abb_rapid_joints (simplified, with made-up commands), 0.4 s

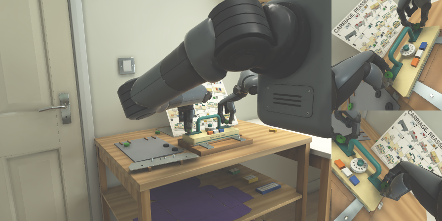R joints 58 72 -75 104 54 -42 47, 638 -240 86, -1 0 -100, 97 25 -1, 17, tips 17 27 124, 25 62 126, 6 60 124, -14 43 57. L joints 57 32 -65 90 39 -59 44, 638 -32 80, 1 0 -100, -88 48 -1, 18, tips 16 -27 124, 25 -63 125, 6 -60 124, -14 -43 56. Torso joints 680. Base. Camera -252 546 356, 87 -46 -18, -47 -88 -4
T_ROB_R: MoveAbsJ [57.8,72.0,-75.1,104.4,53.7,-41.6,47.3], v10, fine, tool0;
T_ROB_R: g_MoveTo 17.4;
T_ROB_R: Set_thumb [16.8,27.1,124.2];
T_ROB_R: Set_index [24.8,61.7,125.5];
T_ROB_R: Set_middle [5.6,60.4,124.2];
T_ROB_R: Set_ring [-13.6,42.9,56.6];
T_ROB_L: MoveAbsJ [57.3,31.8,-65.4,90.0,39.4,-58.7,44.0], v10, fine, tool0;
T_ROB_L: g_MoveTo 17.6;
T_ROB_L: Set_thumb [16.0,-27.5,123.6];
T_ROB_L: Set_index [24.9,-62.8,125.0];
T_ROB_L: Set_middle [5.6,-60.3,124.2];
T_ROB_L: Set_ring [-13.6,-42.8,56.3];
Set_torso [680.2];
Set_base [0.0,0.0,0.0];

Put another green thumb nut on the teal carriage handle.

T_ROB_R: MoveAbsJ [57.2,71.4,-75.3,103.8,53.0,-41.2,47.5], v20, fine, tool0;
T_ROB_R: g_MoveTo 2.5;
T_ROB_R: Set_thumb [18.6,42.1,120.3];
T_ROB_R: Set_index [23.8,52.7,122.9];
T_ROB_R: Set_middle [5.6,54.9,121.8];
T_ROB_R: Set_ring [-13.4,42.6,56.6];
T_ROB_L: MoveAbsJ [57.3,31.6,-65.5,89.7,39.4,-58.7,44.0], v10, fine, tool0;
T_ROB_L: g_MoveTo 2.7;
T_ROB_L: Set_thumb [18.6,-40.4,120.6];
T_ROB_L: Set_index [23.9,-54.5,122.9];
T_ROB_L: Set_middle [5.6,-57.1,123.0];
T_ROB_L: Set_ring [-13.4,-42.9,56.3];
